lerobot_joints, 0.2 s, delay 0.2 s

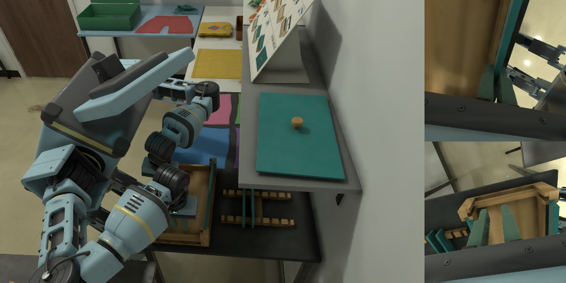R joints 146 65 -99 132 104 -93 -27, 386 -277 136, 0 -1 -100, -100 -5 0, 20. L joints 126 -9 -85 104 -77 92 27, 275 -116 99, -17 3 -99, -98 -6 17, 7. Torso joints 310. Base. Camera 563 -700 910, -12 71 -70, 99 14 -3
{"right_j1.pos": 146.1, "right_j2.pos": 65.2, "right_j3.pos": -99.3, "right_j4.pos": 131.7, "right_j5.pos": 104.3, "right_j6.pos": -93.1, "right_j7.pos": -26.9, "right_grip.pos": 18, "left_j1.pos": 125.6, "left_j2.pos": -8.7, "left_j3.pos": -84.7, "left_j4.pos": 104.4, "left_j5.pos": -77.1, "left_j6.pos": 91.7, "left_j7.pos": 26.9, "left_grip.pos": 6, "t1.pos": 310.2, "forward.pos": 0.0, "left.pos": 0.0, "turn_left.pos": 0.0}

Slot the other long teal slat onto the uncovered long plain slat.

{"right_j1.pos": 146.1, "right_j2.pos": 65.3, "right_j3.pos": -99.3, "right_j4.pos": 131.7, "right_j5.pos": 104.3, "right_j6.pos": -93.1, "right_j7.pos": -26.9, "right_grip.pos": 18, "left_j1.pos": 125.2, "left_j2.pos": -8.2, "left_j3.pos": -84.9, "left_j4.pos": 105.0, "left_j5.pos": -77.8, "left_j6.pos": 90.9, "left_j7.pos": 27.3, "left_grip.pos": 0, "t1.pos": 310.2, "forward.pos": 0.0, "left.pos": 0.0, "turn_left.pos": 0.0}
